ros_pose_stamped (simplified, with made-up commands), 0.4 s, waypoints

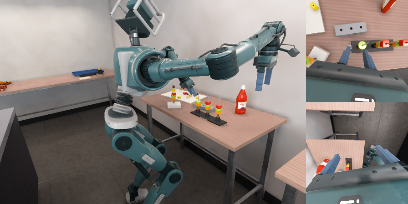R 468 -409 306, 0 0 -100, -87 -50 0, 110. L 398 57 144, 49 0 -87, 1 -100 0, 38. Base. Camera -161 -979 518, 24 91 -34, 96 -28 -6
right_pose: {position: {x: 0.4678, y: -0.4086, z: 0.3063}, orientation: {x: -0.865, y: 0.501, z: 0.002, w: 0.001}}
right_gripper: {position: 0.1100}
left_pose: {position: {x: 0.3975, y: 0.0573, z: 0.1442}, orientation: {x: 0.967, y: 0.004, z: 0.255, w: 0.001}}
left_gripper: {position: 0.0376}
base: {forward: 0.0000, left: 0.0000, turn_left: 0.000}

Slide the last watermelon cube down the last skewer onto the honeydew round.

right_pose: {position: {x: 0.4678, y: -0.4085, z: 0.3063}, orientation: {x: -0.865, y: 0.501, z: 0.001, w: 0.001}}
left_pose: {position: {x: 0.4590, y: 0.1948, z: 0.1322}, orientation: {x: 0.944, y: -0.229, z: 0.231, w: 0.054}}
base: {forward: -0.0001, left: 0.0000, turn_left: 0.000}
